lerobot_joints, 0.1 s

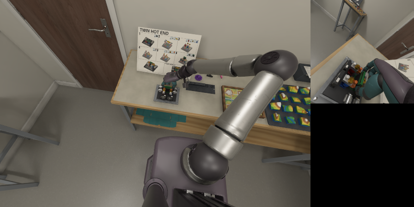R joints 30 64 47 95 -5 32 -88, 519 147 64, 1 2 -100, 3 100 2, 24, tips 15 20 124, 15 74 125, 7 45 63, -10 43 56, -22 42 51. Torso joints 774. Base. Camera 7 163 791, 46 7 -88, 14 -99 0
{"j1.pos": 29.7, "j2.pos": 63.5, "j3.pos": 47.2, "j4.pos": 95.1, "j5.pos": -5.1, "j6.pos": 32.2, "j7.pos": -87.7, "grip.pos": 25, "thumb_x.pos": 15.0, "thumb_y.pos": 20.3, "thumb_z.pos": 124.2, "index_x.pos": 15.1, "index_y.pos": 73.6, "index_z.pos": 125.0, "middle_x.pos": 6.6, "middle_y.pos": 45.0, "middle_z.pos": 62.7, "ring_x.pos": -9.8, "ring_y.pos": 42.9, "ring_z.pos": 55.7, "little_x.pos": -22.1, "little_y.pos": 42.1, "little_z.pos": 50.7, "t1.pos": 774.2, "forward.pos": 0.0, "left.pos": 0.0, "turn_left.pos": 0.0}

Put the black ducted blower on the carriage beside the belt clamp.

{"j1.pos": 29.6, "j2.pos": 64.0, "j3.pos": 47.0, "j4.pos": 95.0, "j5.pos": -5.2, "j6.pos": 31.9, "j7.pos": -87.8, "grip.pos": 9, "thumb_x.pos": 16.3, "thumb_y.pos": 39.7, "thumb_z.pos": 120.1, "index_x.pos": 17.2, "index_y.pos": 55.5, "index_z.pos": 120.9, "middle_x.pos": 6.6, "middle_y.pos": 45.1, "middle_z.pos": 62.7, "ring_x.pos": -9.9, "ring_y.pos": 43.1, "ring_z.pos": 55.6, "little_x.pos": -21.7, "little_y.pos": 42.2, "little_z.pos": 50.6, "t1.pos": 774.2, "forward.pos": 0.0, "left.pos": 0.1, "turn_left.pos": 0.0}
